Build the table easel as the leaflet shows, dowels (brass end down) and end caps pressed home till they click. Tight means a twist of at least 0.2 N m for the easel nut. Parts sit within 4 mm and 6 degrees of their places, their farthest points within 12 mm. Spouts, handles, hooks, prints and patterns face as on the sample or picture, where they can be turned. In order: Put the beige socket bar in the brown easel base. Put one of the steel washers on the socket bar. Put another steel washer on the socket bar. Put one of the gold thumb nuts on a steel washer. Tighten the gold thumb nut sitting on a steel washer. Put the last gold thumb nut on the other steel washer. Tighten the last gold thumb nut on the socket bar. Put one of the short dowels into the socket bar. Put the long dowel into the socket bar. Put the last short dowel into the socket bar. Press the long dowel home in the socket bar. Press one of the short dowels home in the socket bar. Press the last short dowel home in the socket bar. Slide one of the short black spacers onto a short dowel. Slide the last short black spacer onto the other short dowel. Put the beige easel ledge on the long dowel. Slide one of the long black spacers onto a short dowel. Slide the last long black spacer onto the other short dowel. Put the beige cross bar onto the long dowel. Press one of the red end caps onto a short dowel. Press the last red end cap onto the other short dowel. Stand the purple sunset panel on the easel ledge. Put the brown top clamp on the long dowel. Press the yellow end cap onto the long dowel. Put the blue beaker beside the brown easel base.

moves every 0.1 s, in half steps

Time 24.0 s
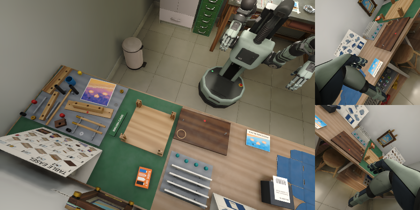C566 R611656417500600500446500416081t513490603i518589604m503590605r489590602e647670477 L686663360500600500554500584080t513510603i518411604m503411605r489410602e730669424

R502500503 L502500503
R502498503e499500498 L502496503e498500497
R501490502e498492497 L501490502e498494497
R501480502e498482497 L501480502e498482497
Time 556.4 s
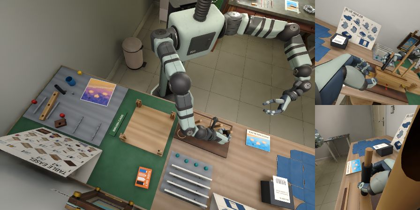C566 R605701300563554555563507422014t513525604i520550605m505553605r492536548e530630333 L652678327407536507496473596019t512477605i518445605m503445605r490444602e683636419

Rt500502500i500500499m500499500r500500499
Rt500499500i500501500m500501500r500500499
hold
Rt500499500i500501501m500501500
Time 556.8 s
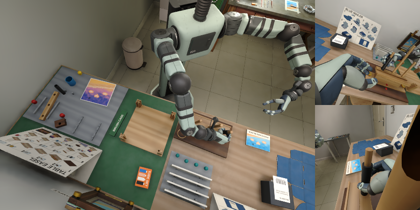C566 R605701300563554555563507422016t513523605i520550605m505554605r492536547e530630333 L652678327407536507496473596019t512477605i518445605m503445605r490444602e683636419

Rt500499500i500502500m500501500
Rt500497500i500503500m500503500
Rt500494500i500509500m500507500r500499502
Rt500493500i500510501m500508500r500499504
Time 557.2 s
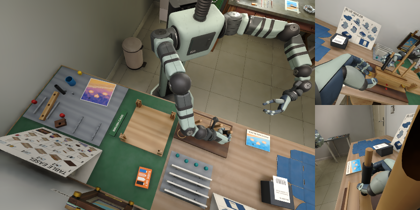C566 R605701300563554555563507422022t513521605i520554605m505557605r492535547e530630333 L652678327407536507496473596019t512477605i518445605m503445605r490444602e683636419

Rt500495500r500498506
Ri500504500r500499505
Rr500499504
Ri500501500r500500503
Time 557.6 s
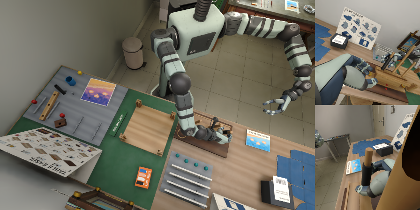C566 R605701300563554555563507422034t513516605i520562605m505563605r492533554e530630333 L652678327407536507496473596019t512477605i518445605m503445605r490444602e683636419

hold
R496498502
R491494497
R486488492
R477480484
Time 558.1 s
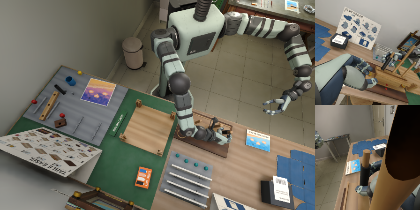C566 R604700299563554555563507422035t513516605i520563606m505563605r492534555e529630333 L652678327407536507496473596019t512477605i518445605m503445605r490444602e683636419

R468476478
R460478476
R455482477
R448490479
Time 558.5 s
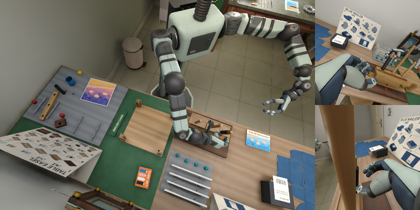C566 R596696294563554555563507422035t513516605i520563606m505563605r492534555e524629332 L652678327407536507496473596019t512477605i518445605m503445605r490444602e683636419

R443494479
R439498481
R439498481
R449500485
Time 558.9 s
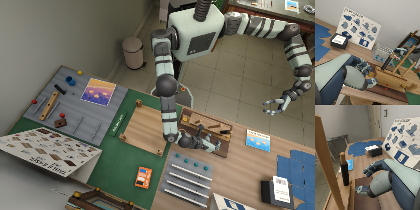C566 R583696289563555555562507422035t513516605i520563606m505563605r492534555e516631331 L652678327407536507496473596019t512477605i518445605m503445605r490444602e683636419

R463500490
R481498496
hold
hold
hold
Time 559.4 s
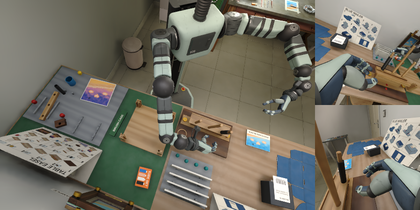C566 R580696288563555555563507422035t513516605i520563606m505563605r492534555e513633331 L652678327407536507496473596019t512477605i518445605m503445605r490444602e683636419

hold
hold
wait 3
B497497500
B490488499
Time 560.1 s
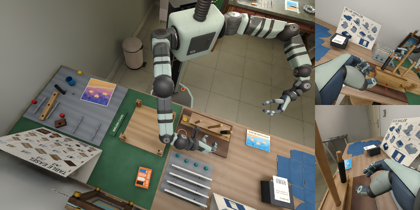C566 R580696288563555555563507422035t513516605i520563606m505563605r492534555e513633331 L651678327407536507497473596019t512477605i518445605m503445605r490444602e682636419

B480476497
B471466496
B465460495
B465459495
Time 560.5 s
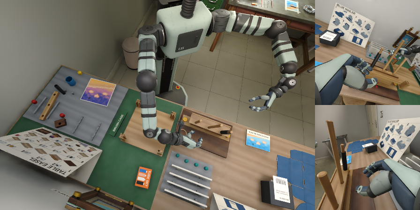C566 R558696295564554554562506421035t513516605i520563606m505563605r492534555e496632337 L630677333407537508498473596019t512477605i518445605m503445605r490444602e666635424

B469464495
B477474497
R513504498 B488486498
hold
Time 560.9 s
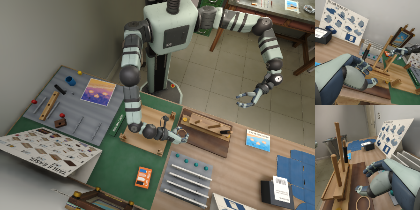C566 R545696299564554554561506421035t513516605i520563606m505563605r492534555e481633343 L617677337407537509498473596019t512477605i518445605m503445605r490444602e651636427

hold
hold
hold
R490494508499500499500
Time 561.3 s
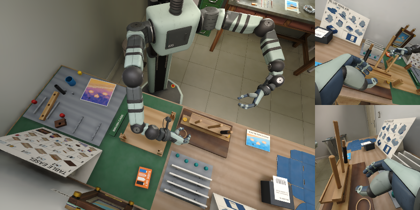C566 R547696298564555554561507421035t513516605i520563606m505563605r492534555e481633343 L619678336407536509499473596019t512477605i518445605m503445605r490444602e652636428

hold
hold
hold
hold
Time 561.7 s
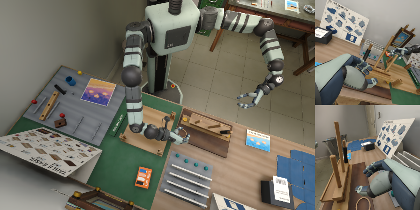C566 R547696298564555554561506421035t513516605i520563606m505563605r492534555e481633343 L619678336407536509499473596019t512477605i518445605m503445605r490444602e651636428

hold
R483498509500504500500t500499500i500501500m500501500
R467500516500510500500
R442502526500518503500
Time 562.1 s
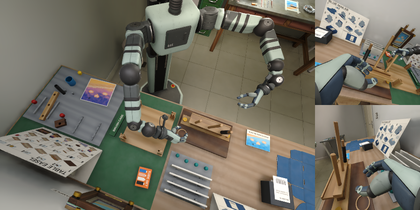C566 R542696300567555551557507418036t513515605i520563606m505564606r492534555e479630343 L619678336407536509499473596019t512477605i518445605m503445605r490444602e652636428

R424506534500524503500
R411506539500528503500
R407508540500530503500
R406508542502530504500
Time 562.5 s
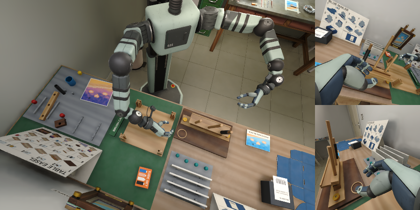C566 R524698307574556536538508408036t513515605i520563606m505564606r492534555e471618347 L619678337407536509499473596019t512477605i518445605m504445605r490444602e652636428

R407508543502530504500
R407506543502530504500
R409506542500530503500
R410508540500530503500
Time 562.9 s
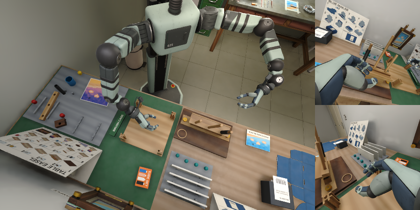C566 R505700315579558518516509402036t513515605i520563606m505564606r492534555e461612352 L619678336407536509499473596019t512477605i518445605m503445605r490444602e651636427

R410508540502530504500
R409508542502530504500
R410508540500530503500
R410508540500530503500e457504521
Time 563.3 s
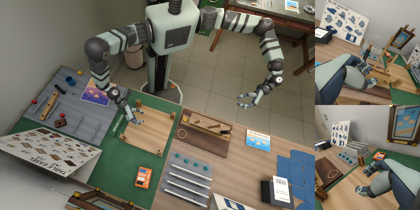C566 R486702322580560501494510401036t513515605i520563606m505564606r492534555e449611358 L619678336407536509499473596019t512477605i518445605m503445605r490444602e651636427

R410508540500530503500
R410508540503530503500
R410508540502530504500e445506537
R410508540500530503500e440506546
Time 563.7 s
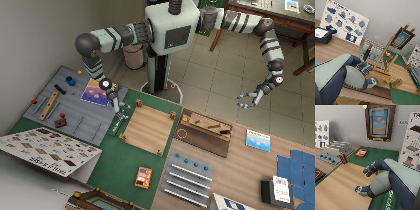C566 R466704330576563484472510405036t513515605i520563606m505564606r492534555e439612364 L619678336407536509499473596019t512477605i518445605m503445605r490444602e651636427

R412508541500530503500e442506550
R412508541500530503500e450506547
R412508541502530504500e460508542
R413508540502530504500e464508540
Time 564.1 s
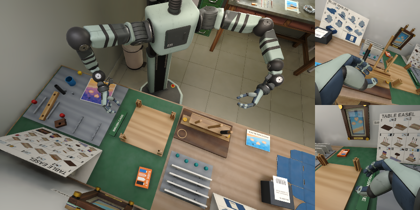C566 R447706338570564468451510413036t513515605i520563606m505564606r492534555e428613374 L618678336407536509498473596019t512477605i518445605m503445605r490444602e651636427

R414508538500530503500e468512536
R413510540500530503500
R411508539500530503500
R411506539502530504500
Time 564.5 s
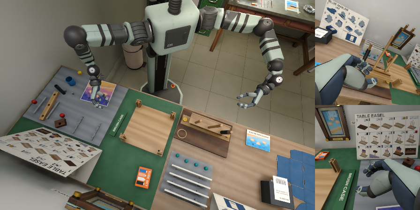C566 R428707345560566454433509426036t513515605i520563606m505564606r492534555e422617380 L618678336407536509499473596019t512477605i518445605m503445605r490444602e651636427

R413508540502532504500
R415508544500532506500
R417506547499530504500
R421504555500530503500e483518519
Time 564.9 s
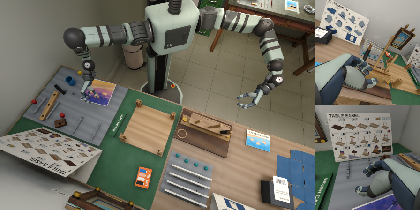C566 R409709354546567442418507443036t513515605i520563606m505564606r492534555e419621382 L618678336407536509498473596019t512477605i518445605m503445605r490444602e651636427

R425502559500530503500e479508535
R427500563502532504500e481504539
R430500566502532504500e483506536
R430498566502530504500e486508530
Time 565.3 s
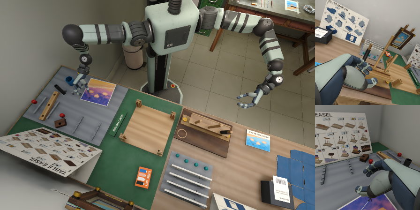C566 R393709367530569434407506463036t513515605i520563606m505564606r492534555e415623390 L618678336407536509498473596019t512477605i518445605m503445605r490444602e651636427

R430498563500530503500e487512526
R427500563502532504500
R428500565502532504500
R428498565500530506500
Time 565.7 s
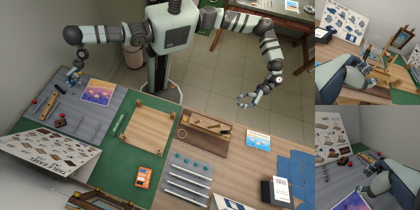C566 R377709380513570430401504485036t513515605i520563606m505564606r492534555e413627393 L618678336407536509498473596019t512477605i518445605m503445605r490444602e651636427

R428500565499530504500
R430500563500530503500e496532496
R429502558502528504500e499532489
R431510538502522504500e498528493
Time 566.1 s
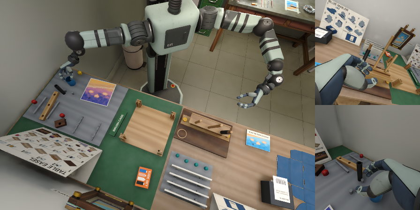C566 R361710392497570429400501505036t513515605i520563606m505564606r492534555e412634393 L618678336407536509498473596019t512477605i518445605m503445605r490444602e651636427

R434518516500516503500e498522496
R440524495e500518497
R447526484e499516501
R460522485e496514504
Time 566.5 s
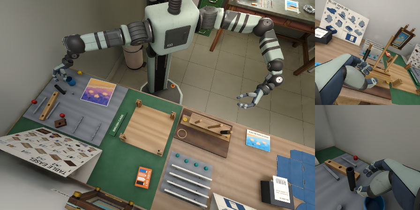C566 R349715390494570429400501509036t513515605i520563606m505564606r492534555e411639393 L618678336407536509498473596019t512477605i518445605m503445605r490444602e651636427

R474514490e499510501
R490506496
R497500500
hold
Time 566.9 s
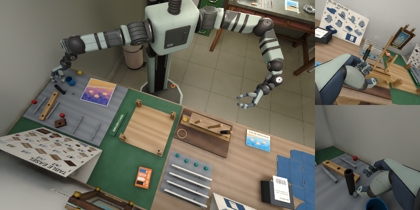C566 R347717389493570429400500510036t513515605i520563606m505564606r492534555e411640393 L618678336407536509498473596019t512477605i518445605m503445605r490444602e651636427

hold
hold
hold
R503500503
hold
R503500503
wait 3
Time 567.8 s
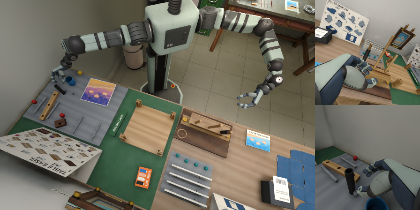C566 R347717389493570429400500510036t513515605i520563606m505564606r492534555e411640393 L618678336407536509498473596019t512477605i518445605m503445605r490444602e651636427

R500502497
R499506489
R500512476
R500518467
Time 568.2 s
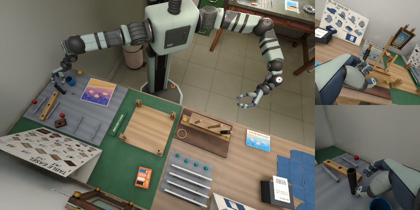C566 R347718386493570429400500510036t513515605i520563606m505564606r492534555e411640393 L618678336407536509498473596019t512477605i518445605m503445605r490444602e651636427

R498522466499500501500
R497524470
R499522480
R499518489
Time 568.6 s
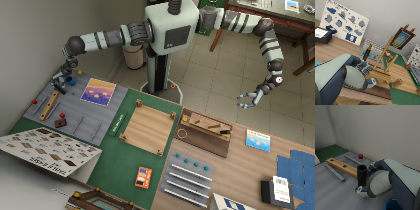C566 R346723380493570429400500510036t513515605i520563606m505564606r492534555e411641393 L618678336407536509498473596019t512477605i518445605m503445605r490444602e651636427

R500512497
R501508499
hold
hold
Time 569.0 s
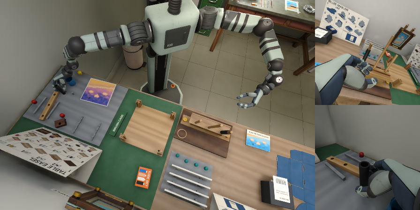C566 R346726379493570429400500510036t513515605i520563606m505564606r492534555e411642393 L618678336407536509498473596019t512477605i518445605m503445605r490444602e651636427

hold
Rt500504500i500496500m500496500
Rt500506500i500494500m500494500
hold
Rt500505500i500494500m500494500
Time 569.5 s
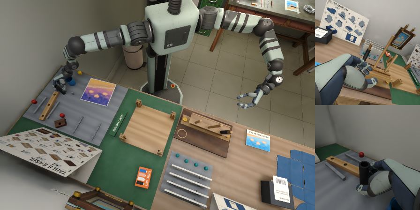C566 R346726379493570429400500510028t513519605i520559606m505560606r492534555e411642393 L618678336407536509498473596019t512477605i518445605m503445605r490444602e651636427

Rt500505500i500494500m500494500
Ri500494500m500494500
Rt500504500i500494500m500494500
Rt500499500i500494500m500499500
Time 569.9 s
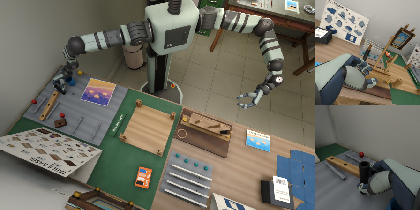C566 R346726379493570429400500510018t513523605i520552606m505554606r492534555e411642393 L618678336407536509498473596019t512477605i518445605m503445605r490444602e651636427

Rt500502499i500497499m500498499
Rt500509498i499497499m500496498r500500499
Rt501516496i499496498m500493497r500500498
Rt502517495i499494498
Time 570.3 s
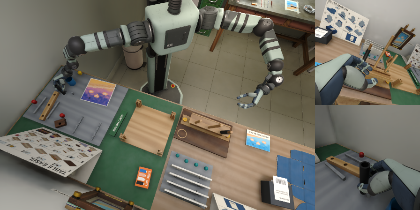C566 R346726379493570429400500510016t513523605i520551606m506553606r492534555e411642393 L618678336407536509498473596019t512477605i518445605m503445605r490444602e651636427

R500498503m499492497r500500497
R500494503t501514496i499493498
R500486503r500500498
R501476501r500500498
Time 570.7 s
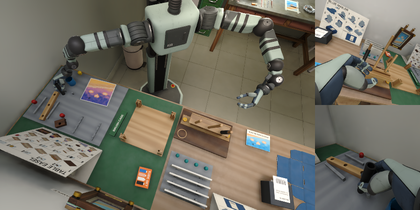C566 R346724379493570429400500510014t513525604i520549605m505553606r492534552e411641393 L618678336407536509498473596019t512477605i518445605m503445605r490444602e651636427

R501468501
R500462503i499495498r500500498
R500464503
R500472503r500500498
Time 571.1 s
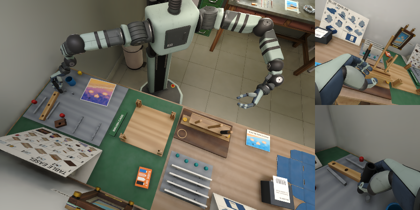C566 R346718379493570429400500510014t513525604i520549605m505553606r492534550e412636391 L618678336407536509498473596019t512477605i518445605m503445605r490444602e651636427

R500482503
hold
Rt500513496r500501499
hold
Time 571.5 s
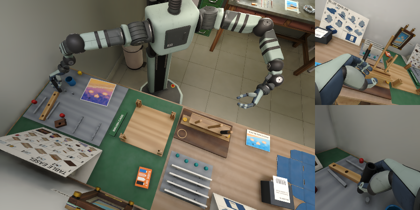C566 R346716379493570429400500510014t513525604i520549605m505553606r492534548e413635390 L618678336407536509498473596019t512477605i518445605m503445605r490444602e651636427

hold
R511496494500498500500 L502500504503496503500
R525492485500496500500t500513496m500491496r499501499 L502500507509492505500
R544486469501492499500 L502502513516488509500
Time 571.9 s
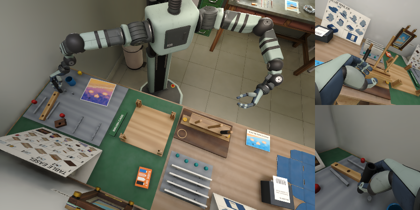C566 R348715377494570429400500508014t513525604i520549605m505553606r492535548e413634389 L618678337406535507496470595019t512477605i518445605m503445605r490444602e652636428

R559482459503488500500 L504502514521482513500
R570478450503486500500 L504502517525478514500
R574476445504484498500 L502502518526478516500
R575476444504484498500 L502502518526478516500
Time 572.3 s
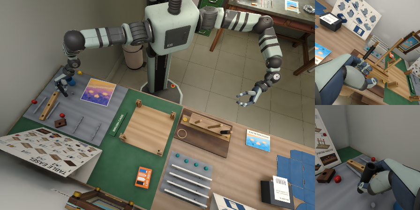C566 R360712368500572430400500501014t513525604i520549605m505553606r491536547e418625383 L619678339403526500488456589019t512477605i518445605m503445605r490444602e653637433

R576478442504484498500 L502504518526478516500
R575478444503484500500 L502502515526478516500
R575476444503484500500 L501502517526478516500
R576476442504484498500 L501502517526478516500
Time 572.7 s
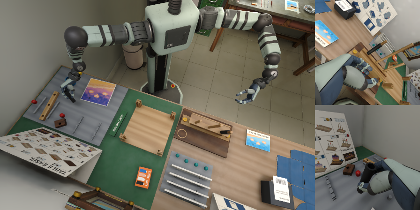C566 R379707354509574433401500488014t513525604i520549605m505553606r491536547e424615377 L619679342402515486480436574019t512477605i518445605m503445605r490444602e654637438

R576478442504484498500 L502502518526478516500
R576478442503484497500 L502500518526478516500
R575478444504484498500 L500500518526478516500
R574478445504484498500 L500502518526478516500
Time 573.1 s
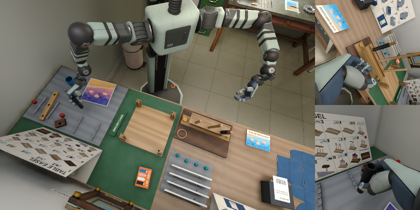C566 R393703343516575436403502478014t513525604i520549605m505553606r491536547e434606372 L619679344404509474477422558019t512477605i518445605m503445605r490444602e655638443

R575476444503484500500 L500502518526478516500
R575476444503484500500 L501502517525478514500
R575478444504484498500 L499500516523480513500
R575478444504484498500 L499500513518486510500
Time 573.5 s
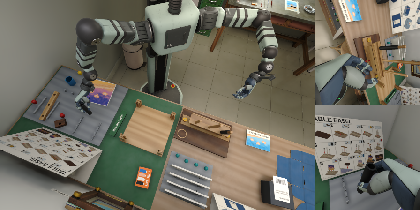C566 R412698330524577442406503465014t513525604i520549605m505553606r491536547e446599367 L620679348409505458479409536019t512477605i518445605m503445605r490444602e656638447

R575478441504484498500 L499498510513490506500
R575478441503486500500
R575478441503486500500
R573476442504484498500
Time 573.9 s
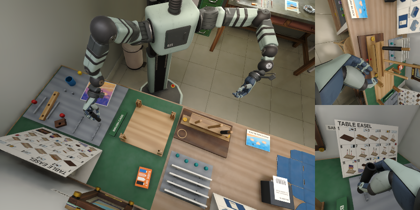C566 R428694317531579447411505455014t513525604i520549605m505553606r491536547e461594364 L620679348411505454480407530019t512477605i518445605m503445605r490444602e656638448

R573476442504484498500
R572478444503484500500
R575478444503484500500
R575478441504484498500
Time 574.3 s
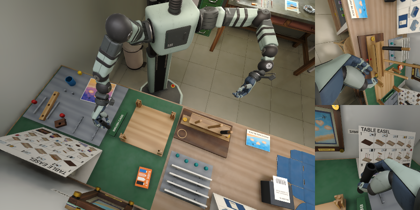C566 R444689305537580453417506445014t513525604i520549605m505553606r491536547e475591363 L620679349411505455480407530019t512477605i518445605m503445605r490444602e656638448

R575478444504486498500 L499500501
R578478455503486500500
R582478469503484500500e558496507
R590476487504484498500t499513496r500501500
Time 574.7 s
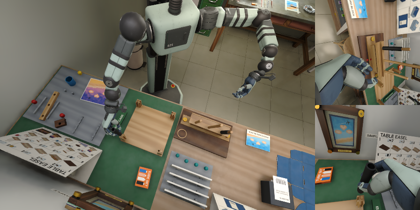C566 R462685295542581460423508437014t513525604i520549605m505553606r491536547e487590364 L620680348411505455480407530019t512477605i518445605m503445605r490444602e656638448

R598478505504484498500
R601478513503484497500
R603478514501484499500
R603480514504484498500
